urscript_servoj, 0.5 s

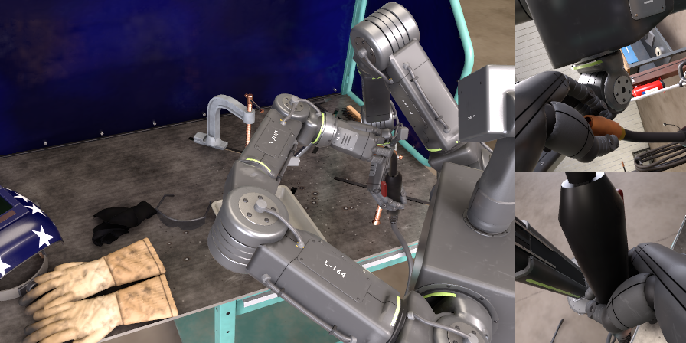R joints 140 3 135 136 -146 -58 -111, 180 -307 1120, -79 4 -62, 43 74 -51, 0, tips 13 33 102, 20 45 104, 6 47 104, -8 37 46, -18 35 43. L joints 108 0 -93 88 2 72 26, 247 -197 1319, -45 -78 -44, 89 -44 -12, 13, tips 13 -27 104, 20 -53 105, 5 -52 105, -9 -35 47, -18 -35 43. Torso joints 843. Camera 180 677 1913, 26 -74 -62, -93 -37 5
servoj([2.4513, 0.0464, 2.3647, 2.3753, -2.5537, -1.0146, -1.9363]) # right
rq_move(255) # right
set_thumb([0.013, 0.033, 0.102]) # right
set_index([0.020, 0.045, 0.104]) # right
set_middle([0.006, 0.047, 0.104]) # right
set_ring([-0.008, 0.037, 0.046]) # right
set_little([-0.018, 0.035, 0.043]) # right
servoj([1.8876, 0.0045, -1.6156, 1.5274, 0.0283, 1.2582, 0.4472]) # left
rq_move(214) # left
set_thumb([0.013, -0.027, 0.104]) # left
set_index([0.020, -0.053, 0.105]) # left
set_middle([0.005, -0.052, 0.105]) # left
set_ring([-0.009, -0.035, 0.047]) # left
set_little([-0.018, -0.035, 0.043]) # left
set_torso([0.843])

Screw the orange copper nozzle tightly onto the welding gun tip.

servoj([2.4573, 0.0372, 2.3660, 2.3784, -2.5547, -1.0141, -1.9358]) # right
set_thumb([0.015, 0.050, 0.095]) # right
set_index([0.018, 0.039, 0.102]) # right
set_middle([0.004, 0.029, 0.091]) # right
set_ring([-0.009, 0.036, 0.047]) # right
set_little([-0.018, 0.034, 0.044]) # right
servoj([2.1080, -0.0137, -1.5448, 1.5942, -0.4181, 1.2911, -0.1308]) # left
rq_move(255) # left
set_thumb([0.013, -0.039, 0.101]) # left
set_index([0.019, -0.048, 0.104]) # left
set_middle([0.005, -0.048, 0.103]) # left
set_little([-0.018, -0.036, 0.043]) # left
